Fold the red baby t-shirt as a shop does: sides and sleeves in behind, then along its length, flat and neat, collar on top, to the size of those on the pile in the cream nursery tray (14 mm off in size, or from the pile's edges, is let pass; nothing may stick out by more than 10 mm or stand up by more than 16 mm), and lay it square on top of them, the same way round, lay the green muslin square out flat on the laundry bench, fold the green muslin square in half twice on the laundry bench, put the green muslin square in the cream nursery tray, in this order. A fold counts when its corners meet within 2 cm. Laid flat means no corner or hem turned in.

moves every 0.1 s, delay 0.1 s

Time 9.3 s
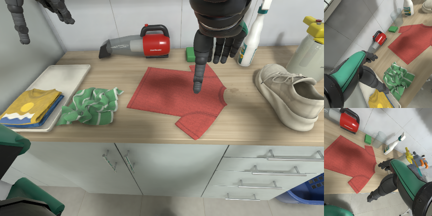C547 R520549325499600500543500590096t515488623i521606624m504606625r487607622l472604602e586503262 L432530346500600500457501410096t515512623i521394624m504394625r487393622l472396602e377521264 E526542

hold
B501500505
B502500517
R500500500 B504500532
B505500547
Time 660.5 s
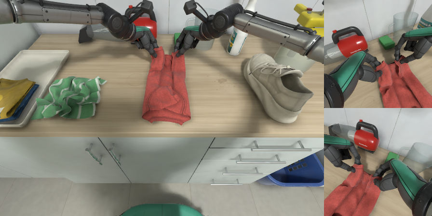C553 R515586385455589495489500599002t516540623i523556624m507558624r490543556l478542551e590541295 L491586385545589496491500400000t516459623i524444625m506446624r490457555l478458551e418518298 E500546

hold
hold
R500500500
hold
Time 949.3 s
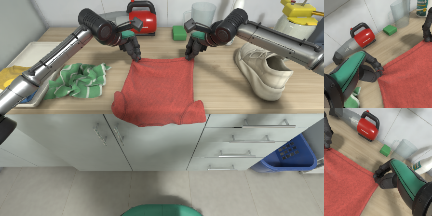C552 R526589384478597509489489599000t516547622i524553625m506553624r490543556l478542551e596547291 L473589384522597509490511401000t516460624i523448625m508447625r490457556l478458551e411564289 E500546

R500502503499500500500 B528500499
B531501500
B531501500
B528500499
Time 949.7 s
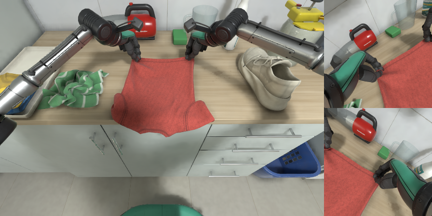C552 R526590384478597508489490599000t516547622i524553625m506553624r490543556l478542551e595546290 L473590383522597508490510401000t516460624i523448625m508447625r490457556l478458551e411564288 E500546

B524500499
B518500500
B510500500
hold
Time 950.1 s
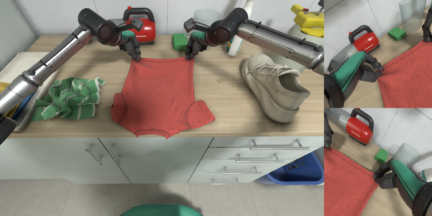C552 R526590384478597508489490599000t516547622i524553625m506553624r490543556l478542551e595546290 L473590383522597508490510401000t516460624i523448625m508447625r490457556l478458551e411564287 E500546

hold
hold
hold
hold
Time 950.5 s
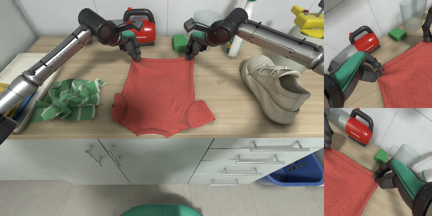C552 R526589384478597508489489599000t516547622i524553625m506553624r490543556l478542551e595546291 L473589384522597508490511401000t516460624i523448625m508447625r490457556l478458551e411564288 E500546

hold
hold
hold
hold
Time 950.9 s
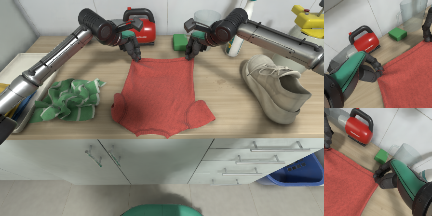C552 R526590384478597508489490599000t516547622i524553625m506553624r490543556l478542551e595546290 L473590383522597508490510401000t516460624i523448625m508447625r490457556l478458551e411564288 E500546

hold
hold
R499501502498500500500 L499501501498500500500
R498502503496500500500 L498502502496500500500
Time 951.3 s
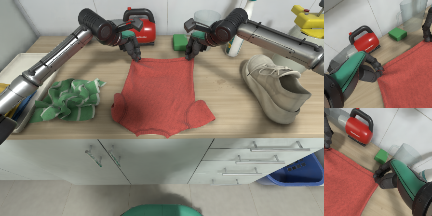C552 R526590384478597507489490599000t516547622i524553625m506553624r490543556l478542551e595546290 L473590383522597508490510401000t516460624i523448625m508447625r490457556l478458551e411564288 E500546

R498503505495500499500 L498503504495500501500
R497504506494500499500 L497504505494500501500
R497504507493500499500 L497505506493500501500
R496504508493500499500 L497505505492500501500
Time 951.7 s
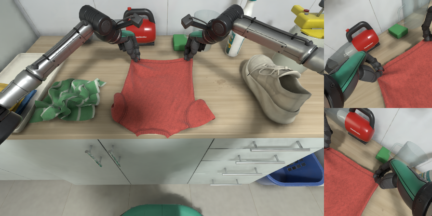C552 R525592386479598499489499599000t516547622i524553625m506553624r490543556l478542551e591546293 L472591385521598500490502400000t516460624i523448625m508447625r490457556l478458551e414562290 E500546

R496505508493500499500 L496505506492500501500
R496505507492500499500 L496505506492500501500
R497505507492500499500 L496505506493500501500
R497504507493500499500 L497505505493500502500
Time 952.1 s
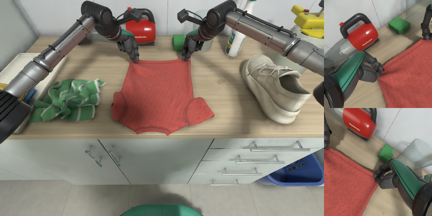C552 R524594389480597487489511599000t516547622i524553625m506553624r490543556l478542551e583545298 L471594387520597487490489401000t516460624i523448625m508447625r490457556l478458551e419559294 E500546

R497504507494500499500 L497504505493500501500
R497504506494500499500 L497504504494500501500
R497504505494500499500 L497503504495500501500
R497503504496500499500 L498503503496500501500
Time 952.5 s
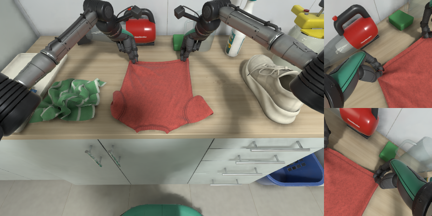C552 R522596391481596477489521597000t516547622i524553625m506553624r490543556l478542551e572544301 L469596389519596478490479403000t516460624i523448625m508447625r490457556l478458551e425556297 E500546

R499501502498501499500 L498501502
L500500500499500500500
hold
R500499500
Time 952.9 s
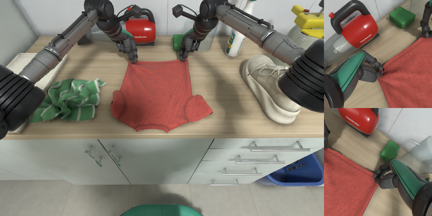C552 R522597392482595474490524596000t516547622i524553625m506553624r490543556l478542551e567543303 L469597389518595474490476403000t516460624i523448625m508447625r490457556l478458551e428554299 E500546

hold
hold
hold
R501499501506500501500 L500499500507500500500
R501499501511500501500t501509496i498494497m500494497r500499502l500500501 L500499500513500499500t501485494i499507497m498506497r500501502l500501501
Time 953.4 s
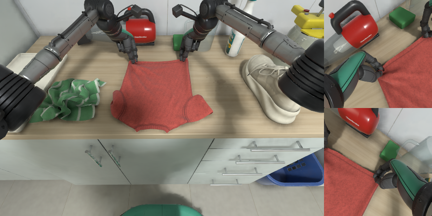C552 R522596392482595476490523597000t516547622i524553625m506553624r490543556l478542551e567543302 L469597390518595476490477403000t516460624i523448625m508447625r490457556l478458551e428554299 E500546

R500500500512501501500t499496500i500502499m500501499r500499504l501498505 L500500499513500498500t500497498i500499499m499498499r500501503l501502505
R500500500511501501500t499490503i500504501m501504501r500497507l500499505 L500500500511501498500t499502500i500496500m499496500r500502508l500501506
R500499501510500501500t499484503i501508501m501509501r500498508l500499504 L499501501509501499500t499508501i500490501m500491501r500501505l501502507
R500500501509500502500t499486503i500504501m501507501r500499505e515501495 L499500502508500499500t499507502i500493501m500494501
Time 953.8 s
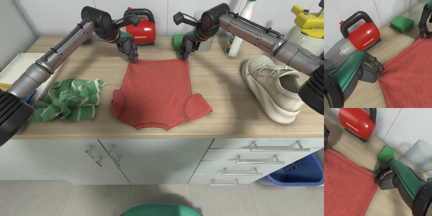C552 R522596394481598493491505599000t516541623i524556625m506556625r490541561l478540556e577546300 L469597391520598494489496401001t515461623i523445625m506444625r490459561l478460556e420560294 E500546

R501500500508500502500t499490500i500506500m500507500r500500502l500500502 L500500502507501499500t500509501i500492500m500493500r500500502
R501499500508499501500t500499500i499502500m500501500r500500501 L500500501507501499500t500503500i500498500m500499500r500500502l500500501
R500499500508499501500t500498500i500505500m500503500r500500501l500500502 L500499501508500498500t500504500i500497500m500497500r500500502
R500499500509500501500t500499500i500503500 L499500500509500498500t500501500r500500502
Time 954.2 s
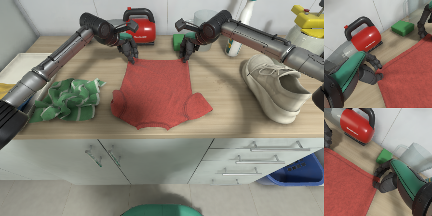C552 R522596394479598505490493599016t515531625i524562625m507563625r490540565l478540558e583547297 L468597392521598505488507401017t515469625i524437625m507437625r490459564l479461559e416563291 E500546

R500499500511500501500t500497500i500503500m500503500 L499500500510500499500t500503500i500497500m500496500
R500500500511499501500t500498500l501499501 L498499500510499499500i500498500m500498500e489505491
R500500500509499501500t500498500i500502500m500502500 L499499501508498499500t500503500i500497500m500497500
R500499500507499501500 L499499501506499499500
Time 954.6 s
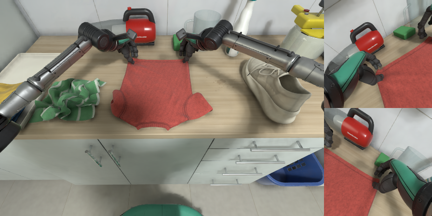C552 R522596395478595520489477597022t515528625i524565625m507566625r490540566l478540559e587549294 L468596393522596519490522403023t515472625i524434626m507434625r490460566l479461559e412566287 E500546

R500500500 L500499501504500499500
hold
hold
hold
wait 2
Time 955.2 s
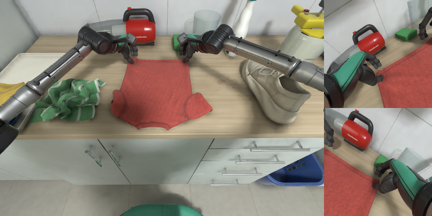C552 R522596395477594524489473596024t515527625i524566625m507567625r490540566l479539559e589551293 L468596393523594523490526404026t515473625i524433626m507432625r490459566l479461559e411567286 E500546

L499501501
hold
L500500500
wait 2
R500496500 L500497500
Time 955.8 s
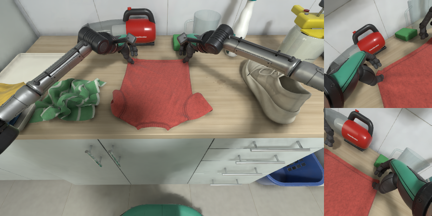C552 R522596395477594524489473596024t515527625i524566625m507567625r490540566l479539559e589551293 L468597393523594523490526404026t515473625i524433626m507432625r490459566l479461559e411567286 E500546

R500493500 L500494500
R500492500 L500492499
R500492500 L500492499
R500491500 L500491500
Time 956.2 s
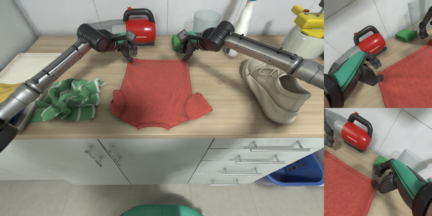C552 R522593395477594524489473596024t515527625i524566625m507567625r490540566l479539559e589550293 L468594393523594523490526404026t515473625i524433626m507432625r490459566l479461559e411567286 E500546

R500491500 L500491500
R500491499 L500491500
R500492499t500499500i500501500m500501500 L500490499t500501500i500499500m500499500
R500492499500496498500 L500490496499502502500
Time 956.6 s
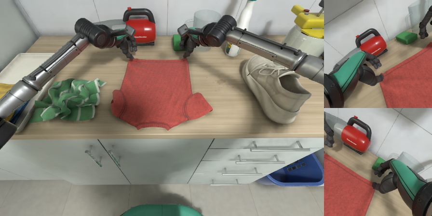C552 R522590395477594524489473596024t515527625i524566625m507567625r490540566l479539559e590549293 L468591393523594523490526404026t515473625i524433626m507432625r490459566l479461559e411566286 E500546

R500492499501492496500t500498500i500502500m500501500 L499490492499504505500t500502500
R501492497501490494500 L498489484499505506500
R502493495500489494500t500498500i500502500m500502500 L498489476499506505500i500499500m500499500
R503492494500488494500 L497489469499506505500
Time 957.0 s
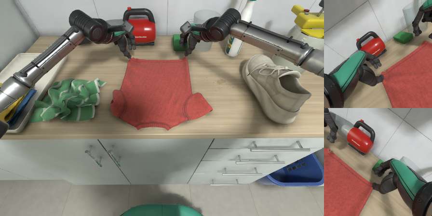C552 R522587394480596522476473593027t515526625i524568625m507568625r490540566l479539559e590546293 L467586388518596521483524404028t514475625i524432626m507431625r490459566l479461559e408564286 E500546

R504493492500488494500t500498500i500502500 L497489464498506505500t501502500i500498500m500498500
R504493491500489493500i500501500 L498489460498506506500i500499500
R504493491500489493500t500498500i500502500m500502500e506490498 L500489458498507506500i500499500e479491486
R504493490500488494500i500501500 L502491458498507506500t500501500i500499500
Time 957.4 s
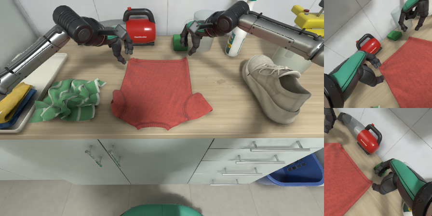C552 R524584391487597519457477587031t515524625i524570625m507570625r490540566l479539559e593543293 L466581372512598518473521406032t515477625i524430626m507430625r490459566l479461559e399562280 E500546

R504494490500487493500t500498500i500502500m500502500 L505492461498507506500t500501500m500499500
R504495490500487493500 L509494467498507506500i500499500
R504495492500489494500 L511496475498506506500
R502497495500493496500 L508498486498504503500
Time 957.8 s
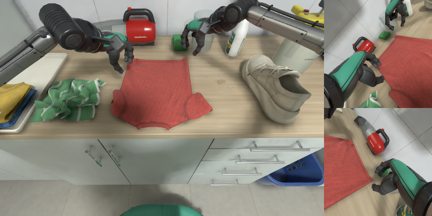C552 R526581387493598518439481577034t514522624i524572625m507572625r490540566l479539559e595540292 L468578357505599516462516409034t515478625i524429626m507429625r490459566l479461559e393559276 E500546

hold
hold
L500500500
hold
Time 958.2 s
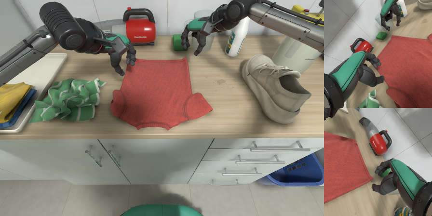C552 R527581386495598518436483575035t514522624i524572625m507572625r490540566l479539559e595540292 L470578354503599514459514410034t515478625i524429626m507429625r490459566l479461559e393559276 E500546

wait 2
L501499500
hold
L500500499
hold
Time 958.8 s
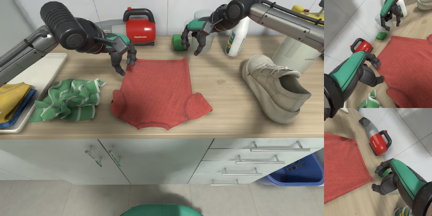C552 R527581386495598518436483575035t514522624i524572625m507572625r490540566l479539559e595540292 L470578354503599514459514410034t515478625i524429626m507429625r490459566l479461559e394559276 E500546

hold
R501499497500495497500t501499500i500501500m500501500 L512500494503506504500t500501500i500499500m500499500
R502498495500490494500t501498500m500502500 L524500487505512507500t500502500i500498500m500498500
R502497496501488494500 L533501483506515508500
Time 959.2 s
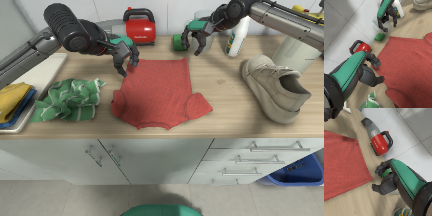C552 R527581385497598518431485571036t515522624i524573625m507572625r490540566l479539559e596540292 L473578352500599517453515413035t515478625i524428626m507428625r490459566l479461559e394559277 E500546

R501498498501487495500t500499500m499500500 L537502481507516508500t500502500i500498500
R501501499502488496500 L540502480507516508500t500502500m500499500
R500502500504488498500t500501500i500499500m500499500 L541503480506515507500t500502500i500498500m500498500
R500502500505488499500 L541504481506515507500t500502500e520501515
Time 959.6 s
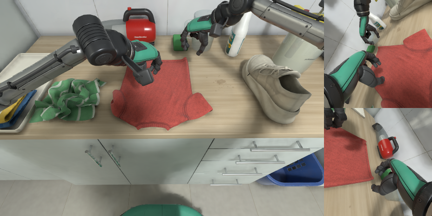C552 R527581384500598520418488557037t515520624i524573625m506573625r490540566l479539559e594540292 L490579345494596527432516428039t515480625i524426626m507426625r490459566l479461559e400561282 E500546

R499502500505489499500 L538504482506515507500
R499503500505489499500m500499500 L534503484506513506500
R499504501505489499500t500501500i500499500 L531504487505511505500
R498505502504490499500 L529505490505509504500
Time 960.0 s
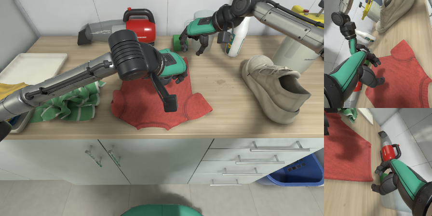C552 R527582385498596528410486541036t515521624i524572625m507572625r490540566l479539559e594542292 L506581338490592537418514445042t515482624i524425626m507425625r490459566l479461559e409562288 E500546

R498505502504490499500 L529506493505508503500t500501500i500499500m500499500
R498505503504490499500m500499500 L528506494505508503500
R498506503504490499500m500499500 L526506495504508503500
R498505503504491499500t500505499i500497499m500498499 L525506498504508503500
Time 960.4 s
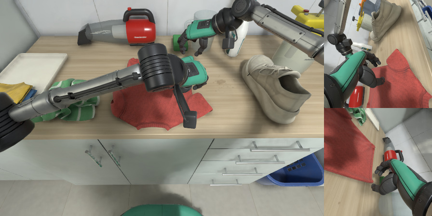C552 R526584386495594533404486525034t515522624i524571625m506571625r490540566l479539559e592545293 L518584336490589545411512457043t515482624i524424626m507424625r490459566l479461559e419564292 E500546

R498506503503491499500t500502500i500499500m500499500 L524506499504508503500
R498507504503492499500t500505500i500498500m500498500 L522506499504507503500
R497506504504492499500t499499500i500500501m500500501 L520506501504506502500
R497505503503493499500 L519507501503506502500
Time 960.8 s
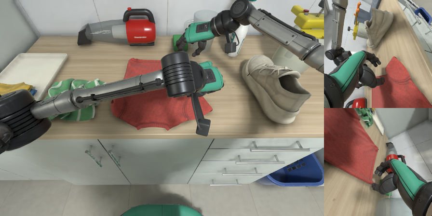C552 R525587388491592537402486512029t516526624i524570625m506569625r490540566l479539559e589548294 L528586336491586551406509467043t515482624i524424626m507424626r490459566l479461559e427564295 E500546

R497505503503493499500 L518506501503506502500
R498506504503494499500 L516505501503505502500
R498505504502495499500 L513504502503504502500e509496504
R499503502501497500500 L507503501
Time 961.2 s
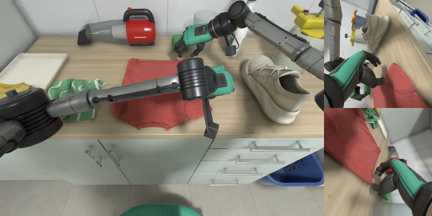C552 R524590390488591540401487501031t515524624i524570626m506570626r490540566l479539559e585549296 L536589337492583555403507475043t515482624i524424626m507424626r490459566l479461559e433564296 E500546

L502501500500501500500
hold
hold
hold
R500499500
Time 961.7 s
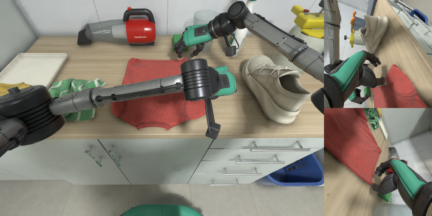C552 R524590390488590541401487499031t515524624i524570626m506570626r490540566l479539559e584549296 L537589337493583556403507477043t515482624i524424626m507424626r490459566l479461559e434563297 E500546

hold
R500499501
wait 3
R500502499 L500502500
R500505499500500499500 L500505500
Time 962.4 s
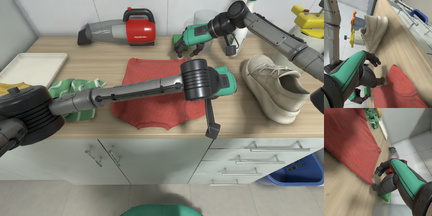C552 R524590390488590541401487499031t515524624i524570626m506570626r490540566l479539559e583549296 L537589337493583556403507477043t515482624i524424626m507424626r490459566l479461559e434563297 E500546

R500507500e500499501 L499508499
R499508500i500501499e499499501 L499509499
R500509499 L499510499500500501500
R500509499500500499500t500499501i500501500m500501500 L500510499t500501500
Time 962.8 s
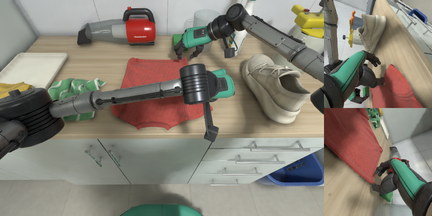C552 R524593390488591541401488499031t515524624i524570626m506570626r490540566l479539559e583549296 L537593337492583556403507477043t515482624i524424626m507424626r490459566l479461559e434564296 E500546

R500509499t500499500 L500510499
R499508500 L499509499
R500508500 L499508500500500501500
R500506500 L499506500
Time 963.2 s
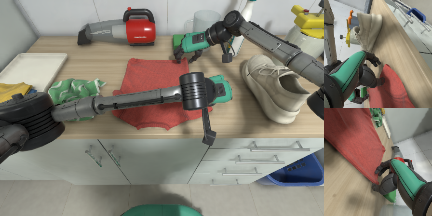C552 R523597390489591541401488499033t515523624i524571626m506571626r490540566l479539559e582551296 L537597336492583556403506477044t515483624i524424626m507424626r490459566l479461559e434566295 E500546

R500503499 L500503499
L500501499
hold
L500500500
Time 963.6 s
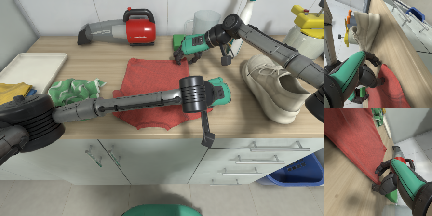C552 R523598390489591541401488499033t514523624i524571626m506571626r490540566l479539559e582552296 L536599336491583556403505477044t515483624i524424626m507424626r490459566l479461559e434567295 E500546

Rt501500501
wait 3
Rt501502500i500498500m500498500 L499500500t500497500i500502500m500502500
R499500500500500501500t501503500i500497500m500496500 L497500499t501491499i500505499m499504499r500500499l500500499
R498500500500500502500t501507499i500497499m500497499 L497500499t500495500i500504500m500504500r500501500l501500500
R497500500500500502500t501514497i499494499m500494498r500500497l500500498 L497500499t500495499i500503499m500503499r500500499
